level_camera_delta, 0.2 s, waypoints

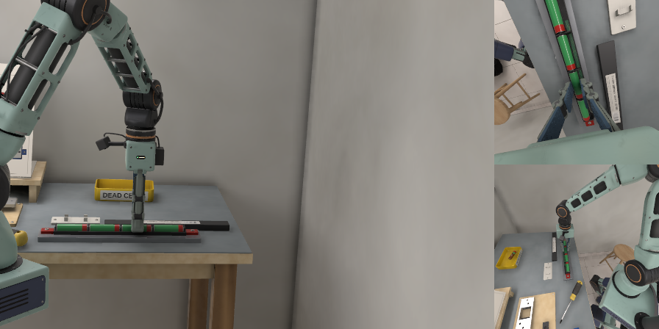R -208 524 1734, 0 100 0, -16 0 99, 20. Base. Camera 566, 1 22 98, 100 -6 0

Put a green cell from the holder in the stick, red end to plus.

R500500500500500500508 B500500500
